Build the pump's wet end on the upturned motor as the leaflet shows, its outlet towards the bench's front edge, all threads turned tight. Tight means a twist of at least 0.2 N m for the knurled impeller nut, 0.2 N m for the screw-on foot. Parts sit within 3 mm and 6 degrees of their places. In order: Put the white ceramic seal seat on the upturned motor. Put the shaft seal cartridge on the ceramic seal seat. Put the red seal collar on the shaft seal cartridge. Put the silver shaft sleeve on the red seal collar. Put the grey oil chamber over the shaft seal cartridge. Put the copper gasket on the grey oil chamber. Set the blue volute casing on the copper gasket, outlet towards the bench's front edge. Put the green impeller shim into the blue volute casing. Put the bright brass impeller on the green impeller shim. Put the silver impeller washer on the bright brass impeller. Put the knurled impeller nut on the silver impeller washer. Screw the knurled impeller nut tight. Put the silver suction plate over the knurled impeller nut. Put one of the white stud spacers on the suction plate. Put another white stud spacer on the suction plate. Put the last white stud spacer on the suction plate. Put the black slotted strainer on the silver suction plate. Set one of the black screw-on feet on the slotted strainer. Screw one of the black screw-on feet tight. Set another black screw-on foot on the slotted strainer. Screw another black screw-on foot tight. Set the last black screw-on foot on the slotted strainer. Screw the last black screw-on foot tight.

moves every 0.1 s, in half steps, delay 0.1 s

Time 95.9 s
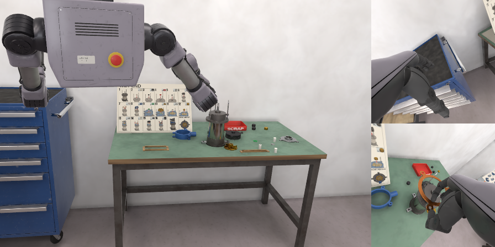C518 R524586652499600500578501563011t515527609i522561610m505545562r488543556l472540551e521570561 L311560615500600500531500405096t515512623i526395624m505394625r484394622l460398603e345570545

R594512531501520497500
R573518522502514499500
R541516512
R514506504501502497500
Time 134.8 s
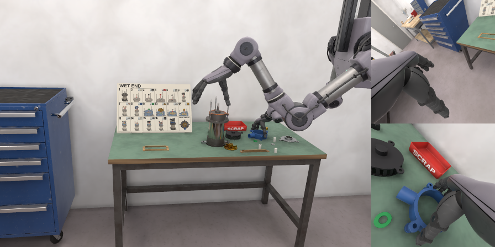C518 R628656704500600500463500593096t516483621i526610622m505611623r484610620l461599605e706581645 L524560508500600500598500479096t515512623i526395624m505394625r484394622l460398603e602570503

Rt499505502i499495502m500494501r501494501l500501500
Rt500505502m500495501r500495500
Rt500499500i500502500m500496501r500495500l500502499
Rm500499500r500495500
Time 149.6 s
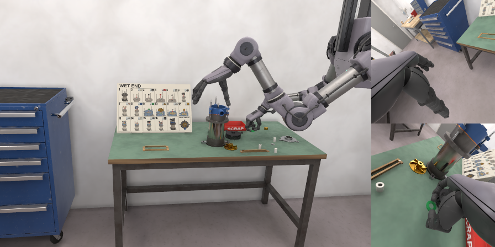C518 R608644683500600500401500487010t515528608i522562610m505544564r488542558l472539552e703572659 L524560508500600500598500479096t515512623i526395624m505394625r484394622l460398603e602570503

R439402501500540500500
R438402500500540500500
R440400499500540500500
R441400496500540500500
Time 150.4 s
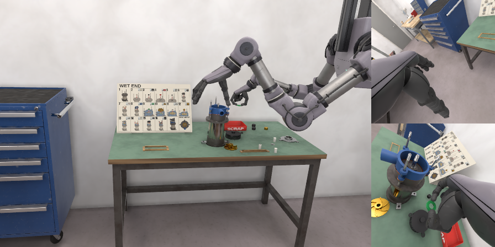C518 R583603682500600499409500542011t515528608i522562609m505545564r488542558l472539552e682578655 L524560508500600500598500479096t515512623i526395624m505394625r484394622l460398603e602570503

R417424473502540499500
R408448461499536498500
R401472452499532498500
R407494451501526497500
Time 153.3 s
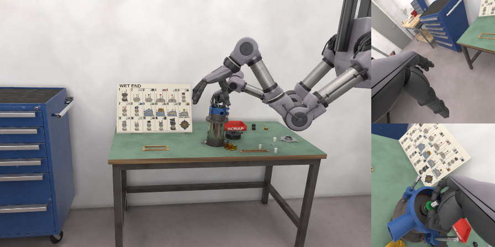C518 R552607669500600500435500576011t516528608i522563610m505545564r488542558l472539552e640581621 L524560508500600500598500479096t515512623i526395624m505394625r484394622l460398603e602570503

Rt500498500
Rt500496500i500503500
Rt500496500
Rt500496500
hold
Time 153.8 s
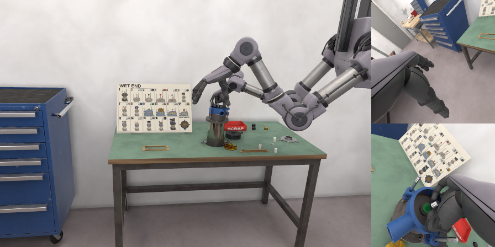C518 R552607669500600500435500576016t516524608i523566610m505545564r488542558l472539552e640581621 L523560508500600500598500479096t515512623i526395624m505394625r484394622l460398603e602570503

R502498499
R502484499t500498501
R500466500t500499501
R498440501t500502500i500501500m500499503r500499503l500499503
R498426501t500503500m500500506r500499505l500499504
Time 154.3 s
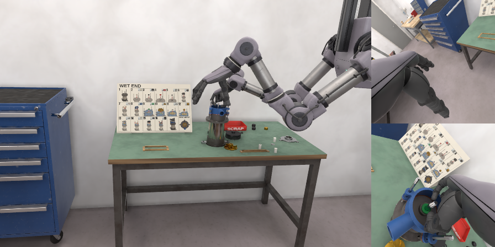C518 R552602669500600500435500576019t516522609i523566610m505545564r488542558l472539552e639580621 L524560508500600500598500479096t515512623i526395624m505394625r484394622l460398603e602570503

R498426501i500501500m500499507r500498506l500498505
R500440500m500500506r500499505l500499504
R500464500m500500504l500499503
Rm500500503r500500502l500500502
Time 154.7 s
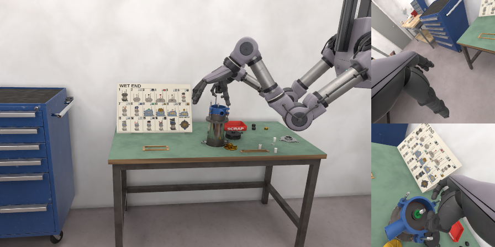C518 R552590669500600500435500576016t516524608i523567610m505543571r489540564l473538557e635577622 L524560508500600500598500479096t515512623i526395624m505394625r484394622l460398603e602570503

hold
Rl500500501
hold
Rt499498504i500504506m500500505
Rt499489512i501516514m500505523
Rt499474515i502529515m500529544
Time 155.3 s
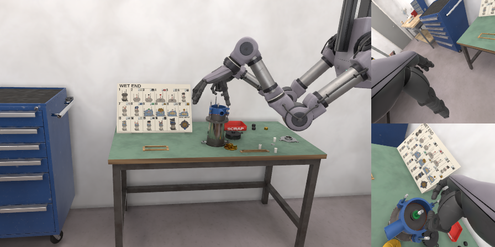C518 R552588669500600500435500576017t516524609i523568611m505543575r489540566l473537559e635577622 L524560508500600500598500479096t515512623i526395624m505394625r484394622l460398603e602570503

Rt500469510i503529508m500554544
Rt500476504i502521501m500552527
Rm500537507
Rt500495499i500504499m500517500
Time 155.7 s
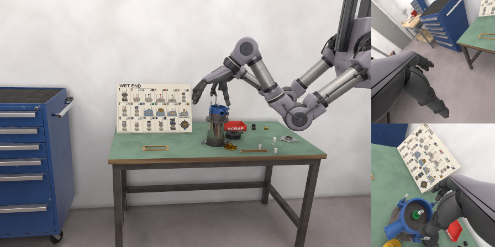C518 R552588669500600500435500576088t515493624i526602625m505590625r489540566l473537559e635577622 L524560508500600500598500479096t515512623i526395624m505394625r484394622l460398603e602570503

hold
R502498499t500503501i500497501m500499500
R516480496500504500500t500508501i499493501m500493500
R535462490500506500500t500511501i499490501m500490500
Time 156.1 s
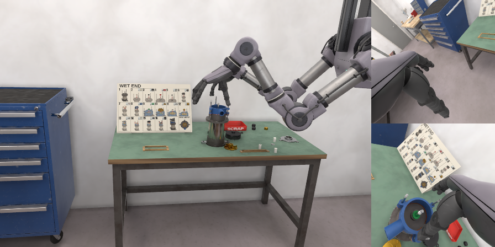C518 R552588669500600500435500576096t515489623i526605625m505606625r489540566l473537559e635577622 L524560508500600500598500479096t515512623i526395624m505394625r484394622l460398603e602570503

R562466480500512500500t500512500i499490500m500489500
R584488470500518500500t500510500i499490500m500489500
R595516462499520498500t500510500i499490500m500489500
R594538460499520498500t500510500i499489500m500489500
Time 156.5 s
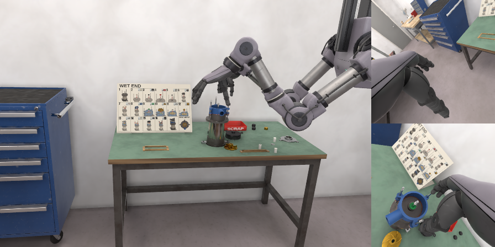C518 R563582665499600500442500581074t515503624i525592626m505593625r489540566l473537559e640580620 L523560508500600500598500479096t515512623i526395624m505394625r484394622l460398603e602570503

R581558460499518498500t500511500i499489500m500489500
R568574461499516498500t500511500i499489500m500489500
R552588462501512497500t500509500i499494500m500490500
R538598466t500506499i500496499m500496499
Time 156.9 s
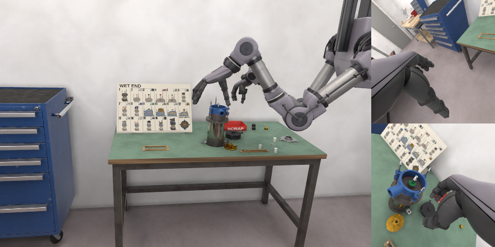C518 R580593657499600500453500588048t515516625i523578626m505579626r489540566l473537559e655589610 L524560508500600500598500479096t515512623i526395624m505394625r484394622l460398603e602570503

R520602473500500500500t500498500i500499500m500499500
R505606479500494500500t500499500i500497500m500498500
R490608485500490500500t500506499i500497500m500497499
R478606489500486500500t502522495i499490498m500489497r500500498l500500498
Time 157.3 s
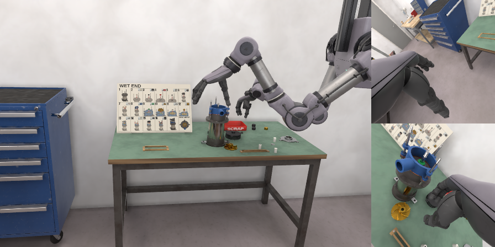C518 R585614651500600500454500589040t515519624i523574625m505574625r489540566l473537559e667593601 L524560508500600500598500479096t515512623i526395624m505394625r484394622l460398603e602570503

R468604495498482501500t500501500i500499500m500499500r500500501l500501500
R464598501499480503500t500495501r500500501
R466586505501482502500m500505502l500500501
R475568504501486502500
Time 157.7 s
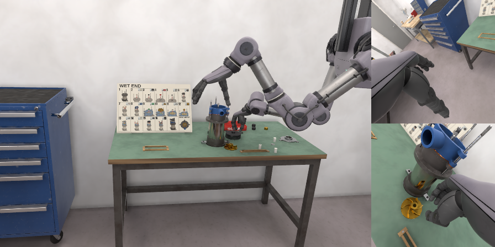C518 R579635650501600500444501583029t515526624i523570625m505570625r489540566l473538559e669593602 L524560508500600500598500479096t515512623i526395624m505394625r484394622l460398603e602570503

R483542502
hold
hold
hold
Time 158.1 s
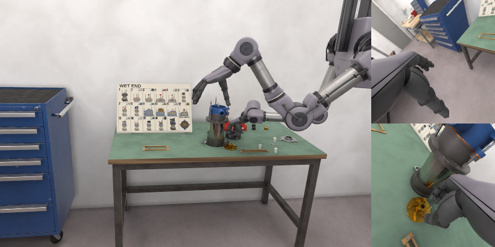C518 R576645650500600500439500579035t515522624i523572625m505572625r489540566l473538559e668593603 L524560508500600500598500479096t515512623i526395624m505394625r484394622l460398603e602570503

R489518504
R479538507
R479544507
R488538502
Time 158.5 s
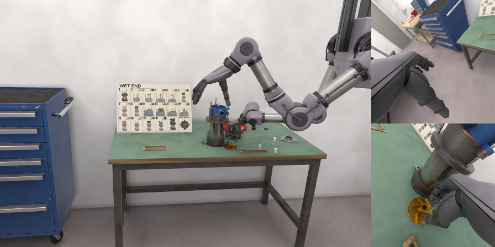C518 R574649651500600500439500579035t515522624i523572625m505572625r489540566l473538559e666593604 L524560508500600500598500479096t515512623i526395624m505394625r484394622l460398603e602570503

R497532499
R500524500
R500512500
hold
